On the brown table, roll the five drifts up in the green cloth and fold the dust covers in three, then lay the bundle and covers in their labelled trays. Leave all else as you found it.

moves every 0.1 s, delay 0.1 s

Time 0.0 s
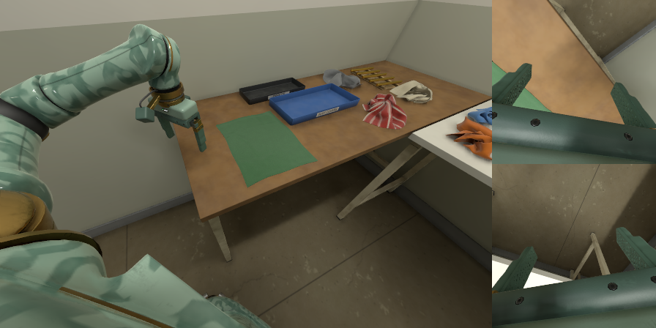C549 R645558266500600501413499549110e631527199 L461579342501600501412500548110e395544315 E529549

hold
E490496
E465486
E433473
E404463
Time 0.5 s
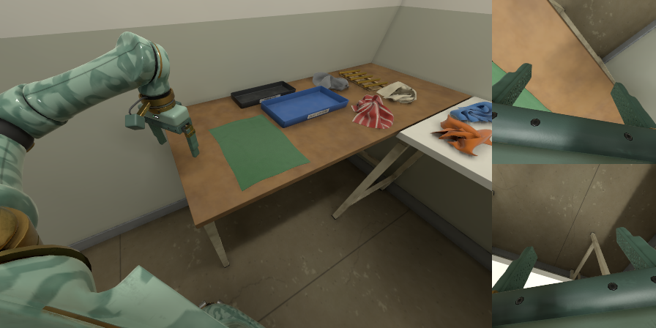C547 R642558277500600501409499541110e633527210 L452580337501600501409500541110e389544306 E524548

E391457
R500499499 E397460
E421469
L500499499
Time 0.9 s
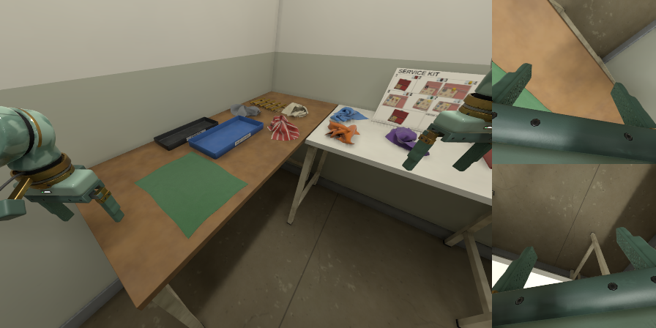C537 R609562331499600501400499498110e630531266 L412583303500600501400500498110e368548247 E498538

R500500500
hold
hold
hold
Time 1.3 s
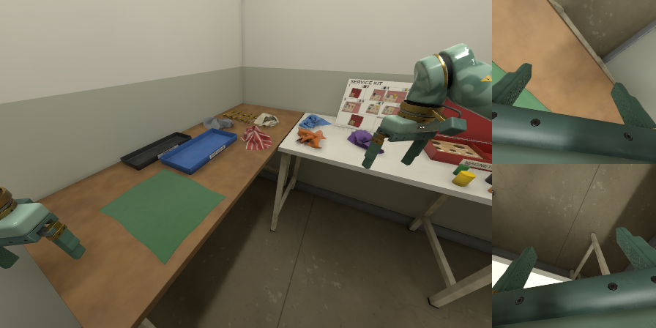C535 R597563342499600500401499487110e625531279 L404584292500600501401500487110e367548232 E492535

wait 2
R499499494 L498498497500500500497
R498499488 L495496493
R497499479 L490492486500500500491
R495499470 L485488480500500500478
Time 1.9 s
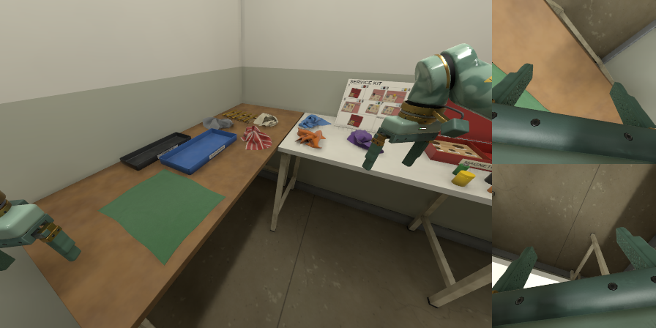C535 R597563339499600500401499487110e627532278 L403583291500600501401500487107e367548230 E492535

R493498461 L481485474
R492498455 L478484471500500500488
R492498452 L477483470
R492499452499500501500 L477483470500500500487
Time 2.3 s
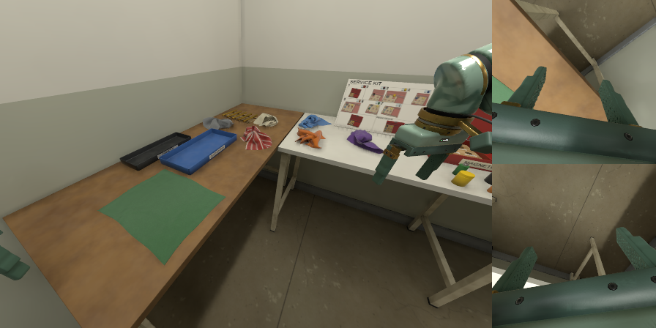C535 R594562323500600501401500487110e633534268 L395577281500600501401501487073e365541216 E492535

R491499452 L477483470
R491499452 L477483470499500500487
R492498453 L477483470
R492498453 L477483471500500500491
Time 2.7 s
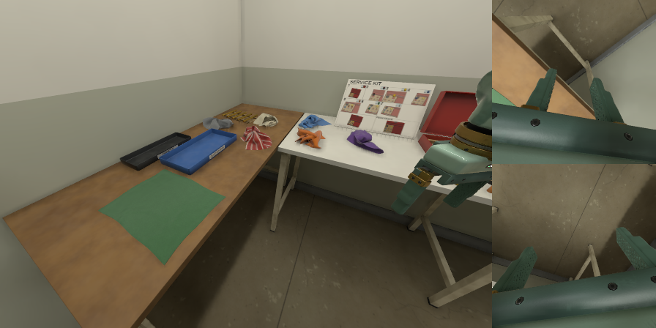C535 R590562302500600501401500487110e638537256 L384570268500600501401501487047e368533198 E492535

R493498458 L480485474
R494499465 L483488478499500500497
R495499476 L488492485
R497499486 L493495492
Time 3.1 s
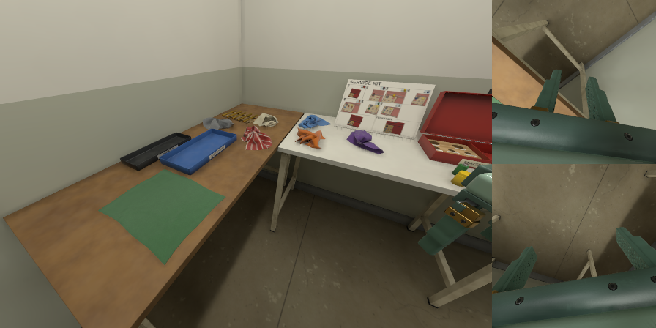C535 R587562284500600501401500487110e640538246 L375563256501600501401501487035e373529186 E492535

R499499493 L497497496
hold
L500500500
hold
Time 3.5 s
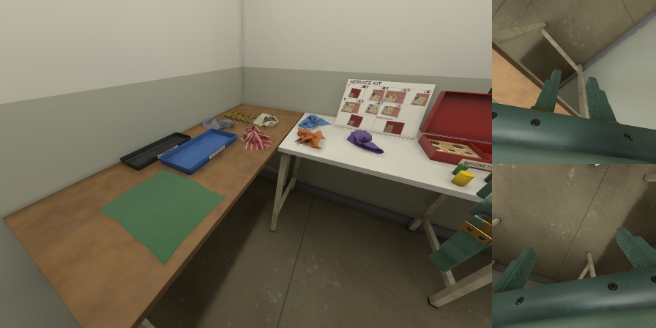C535 R587562280500600501401500487110e641539244 L373562254501600501401501487035e374528184 E492535

hold
B501500499
B504499497
B506498495
B509498493
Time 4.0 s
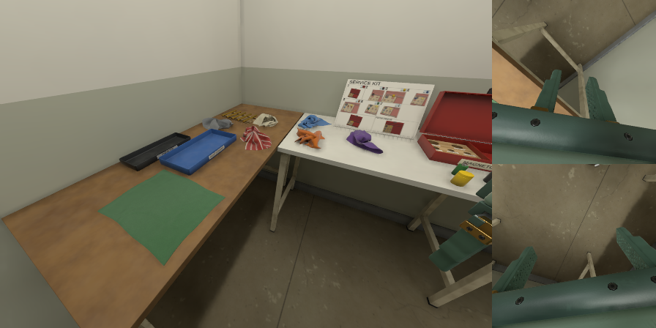C535 R587562281500600500401500487110e641539245 L373562254501600501401501487035e374528184 E492535

B511498492
B513497490
B516496488
B518496486
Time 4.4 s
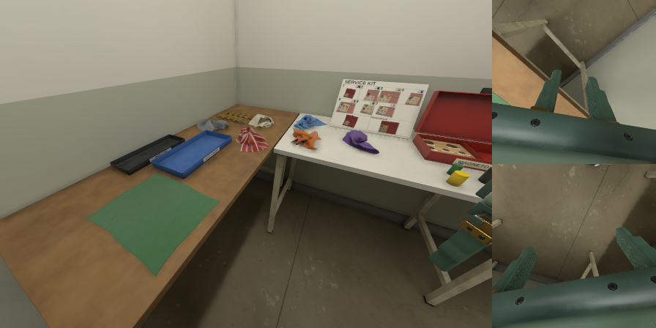C535 R587562280500600500401500487110e641539244 L373562254501600501401501487035e374528184 E492535

B520496484
B522495483
B523494482
B525494481
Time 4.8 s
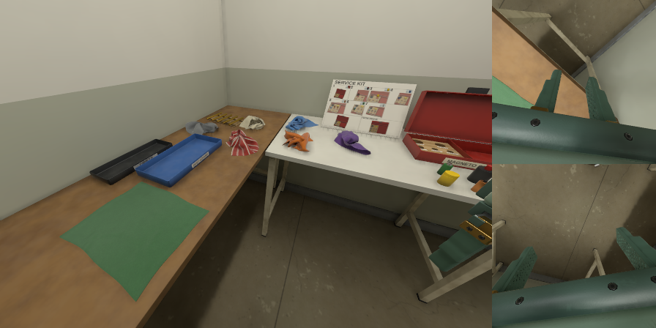C535 R587562281500600500401500487110e641539245 L373562254501600501401501487035e374528184 E492535

B527494479
B528493478
B529493477
B530493476
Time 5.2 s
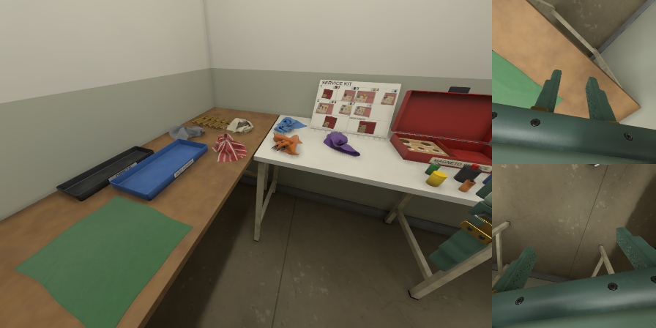C535 R587562280500600500401500487110e641539244 L373562254501600501401501487035e374528184 E492535

B530492476
B531492476
B532492475
B532492475
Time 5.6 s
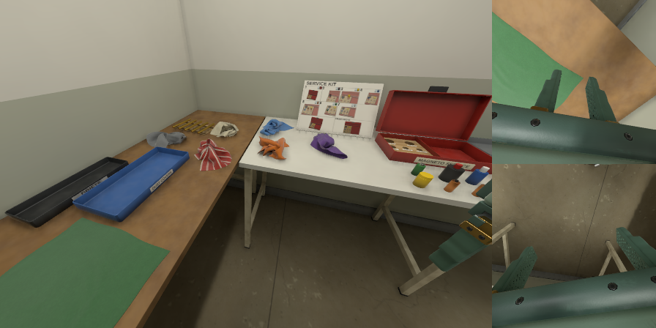C535 R587562280500600500401500487110e641539244 L373562254501600501401501487035e374528184 E492535

B532493475
B532493475
B531492476
B530492476
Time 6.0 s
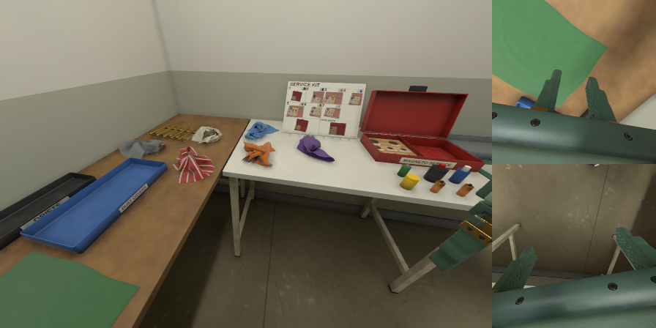C535 R587562280500600500401500487110e641539244 L373562254501600501401501487035e374528184 E492535

B530493477
B529493478
B528493478
B526494479
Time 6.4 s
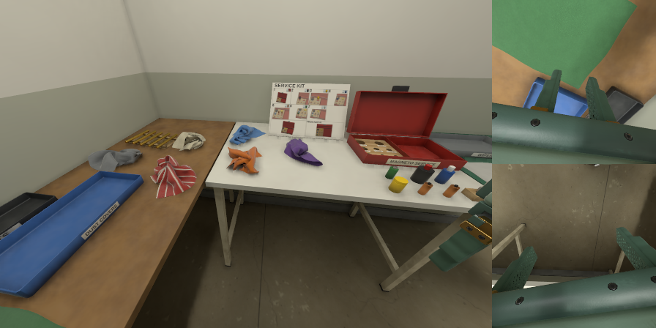C535 R587562280500600500401500487110e641539244 L373562254501600501401501487035e374528184 E492535

B525494481
B523495482
B521495483
B519495485
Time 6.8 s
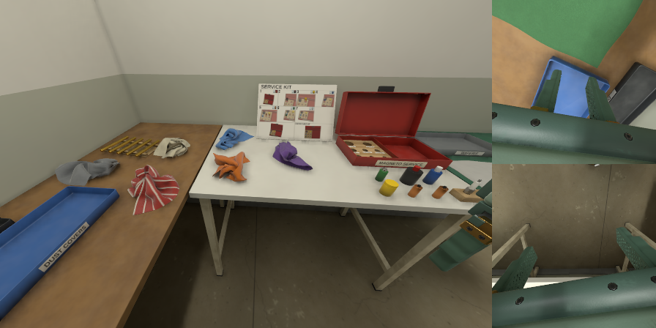C535 R587562280500600500401500487110e641539244 L373562254501600500401501487035e374528184 E492535

B517496487
B515497488
B513497490
B511498492
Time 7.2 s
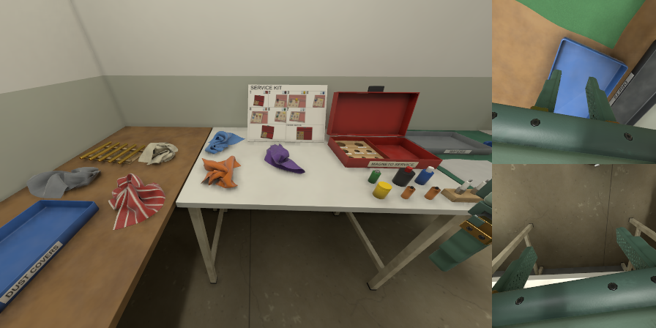C535 R587562280500600500401500487110e641539244 L373562254501600500401501487035e374528184 E492535

B508498494
B505499496
B503499498
hold
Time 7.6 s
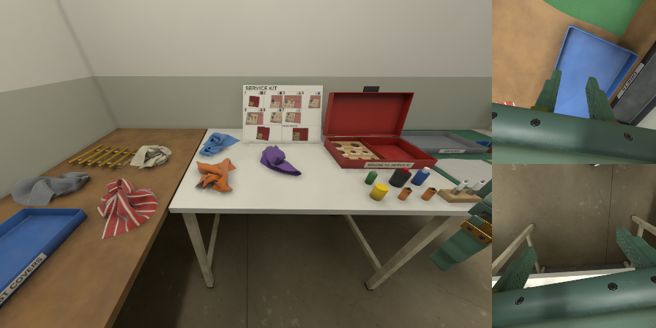C535 R587562280500600500401500487110e641539244 L373562254501600500401501487035e373528184 E492535

hold
hold
hold
hold
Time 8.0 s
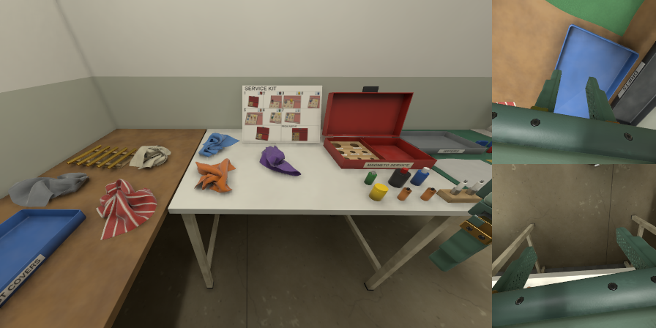C535 R587562280500600500401500487110e641539244 L373562254501600501401501487035e374528184 E492535

hold
B501500500
B503500500
B506501500
B509501500
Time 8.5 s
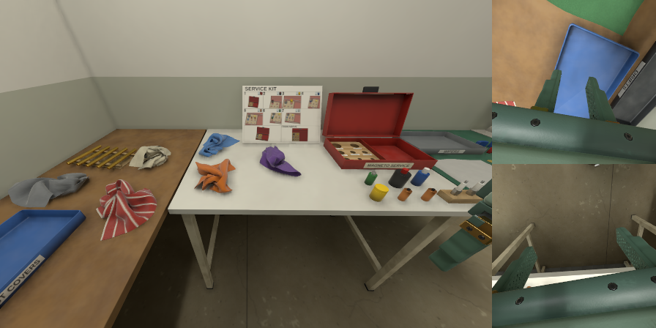C535 R587562281500600500401500487110e641539244 L373562254501600501401501487035e374528184 E492535

B512501500
B514501500
B516501500
B518502500
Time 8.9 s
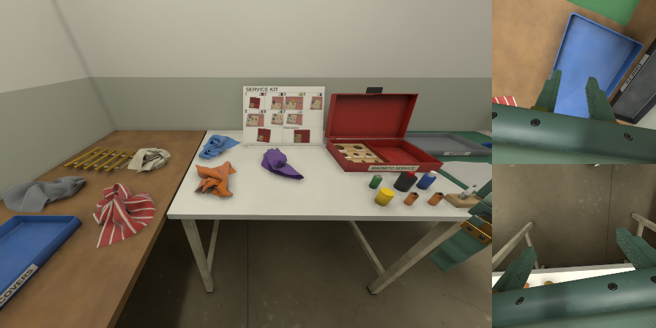C535 R587562280500600500401500487110e641539243 L373562254501600501401501487035e374528183 E492535

B520502500
B522502500
B524502500
B526503500
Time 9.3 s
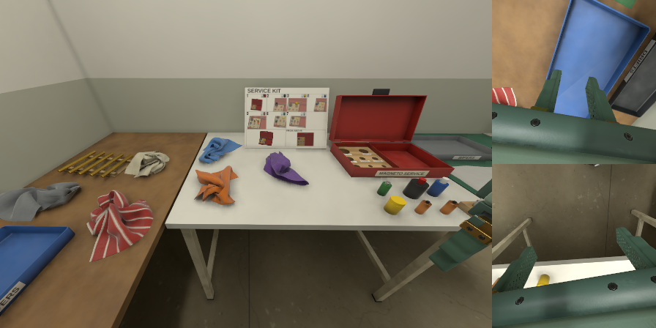C535 R587562280500600500401500487110e641539243 L373562254501600501401501487035e374528183 E492535

B527503500
B528503500
B529502500
B530502500
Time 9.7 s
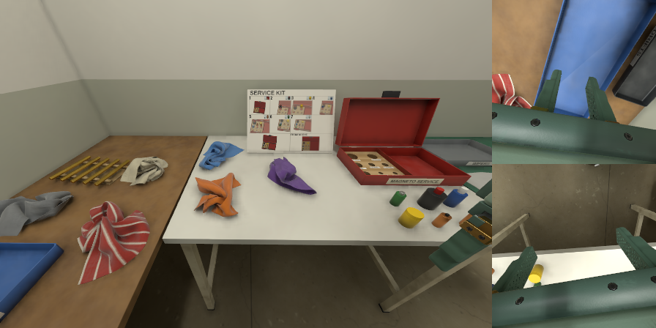C535 R587562280500600500401500487110e641539243 L373562254501600501401501487035e374528182 E492535

B531503500
B532503500
B532503501
B532503501
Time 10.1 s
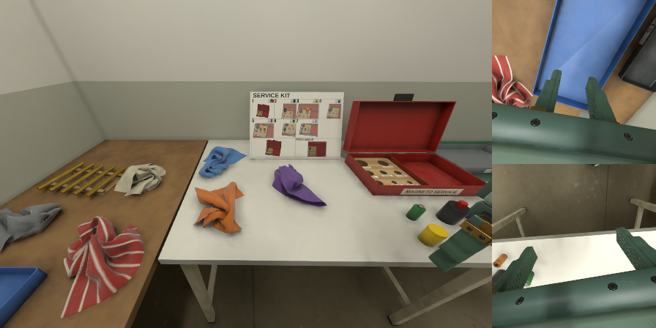C535 R587562280500600500401500487110e641539242 L373562254501600501401501487035e374528182 E492535

B532503500
B531503500
B531503500
B530503500
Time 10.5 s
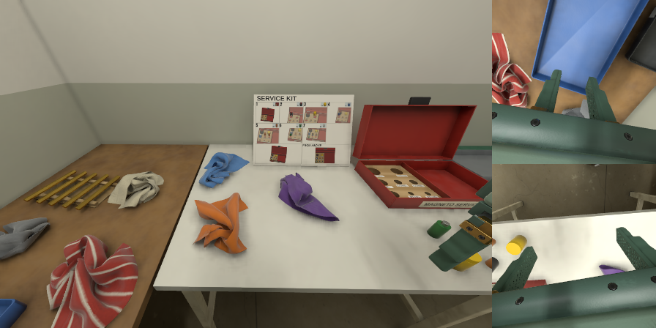C535 R587562280500600500401500487110e641539243 L373562254501600501401501487035e374528182 E492535

B529503500
B528503500
B526502500
B525502500
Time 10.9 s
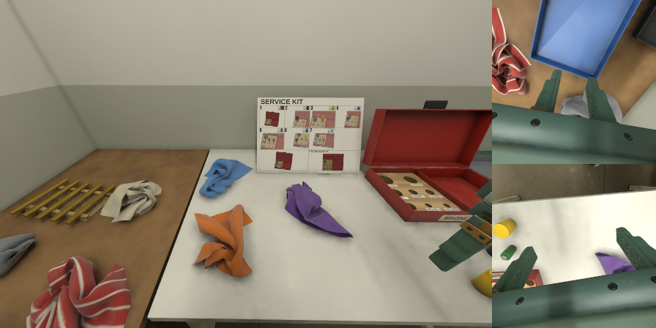C535 R587562280500600500401500487110e641539243 L373562254501600501401501487035e374528182 E492535

B523502500
B521502500
B520502500
B518502500
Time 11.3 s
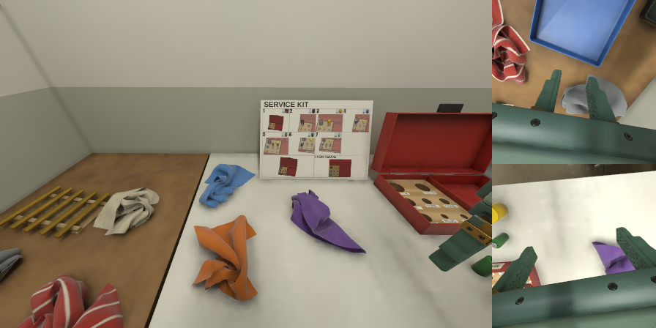C535 R587562280500600500401500487110e641539243 L373562254501600501401501487035e374528183 E492535

B515501500
B512501500
B510501500
B507501500
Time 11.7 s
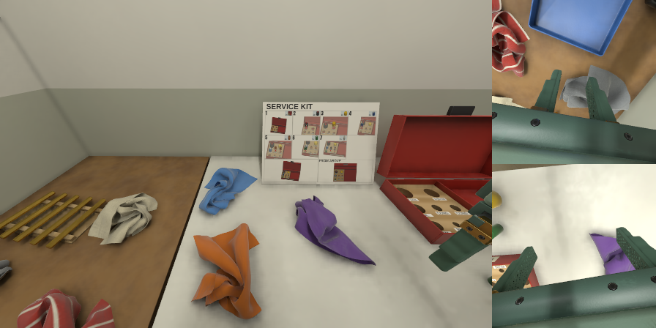C535 R587562280500600500401500487110e641539244 L373562254501600501401501487035e374528183 E492535

B505501500
hold
hold
hold
